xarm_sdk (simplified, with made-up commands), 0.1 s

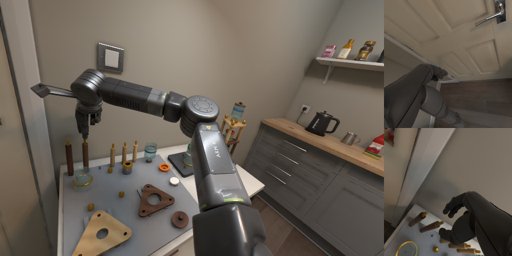R 653 -408 191, 0 0 -100, 87 -50 0, 30, tips 15 24 124, 24 70 125, 6 69 125, -10 41 66, -21 39 60. L 568 79 383, 0 0 -100, -100 0 0, 96, tips 15 12 123, 21 -106 124, 4 -106 125, -13 -107 122, -28 -104 102. Base. Head -68 17. Camera 164 -88 496, 27 -89 -37, -90 -37 23
right.set_servo_cartesian([652.8, -407.9, 190.7, 179.9, 0.0, 59.9])
right.set_gripper_position(268)
right.move_thumb(14.6, 24.3, 124.4)
right.move_index(23.9, 69.7, 125.5)
right.move_middle(6.3, 69.3, 125.2)
right.move_ring(-9.7, 40.7, 66.0)
right.move_little(-21.4, 38.9, 59.6)
left.set_servo_cartesian([568.0, 79.4, 382.6, 179.9, 0.0, -90.1])
left.set_gripper_position(850)
left.move_thumb(15.1, 12.0, 123.1)
left.move_index(21.1, -105.7, 124.2)
left.move_middle(4.0, -106.2, 125.3)
left.move_ring(-12.5, -106.9, 121.5)
left.move_little(-28.1, -104.4, 102.2)
base.move(0.0, 0.0, 0.0)
head.move(-68.1, 17.0)

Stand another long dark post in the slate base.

right.set_servo_cartesian([653.4, -407.9, 166.1, 179.9, 0.0, 59.9])
right.move_thumb(14.6, 24.4, 124.4)
right.move_index(23.6, 70.1, 125.6)
right.move_middle(6.3, 69.0, 125.2)
right.move_ring(-9.7, 40.8, 66.1)
right.move_little(-21.0, 39.5, 60.0)
left.set_servo_cartesian([568.1, 79.2, 382.6, 179.9, 0.0, -90.1])
head.move(-68.0, 17.1)
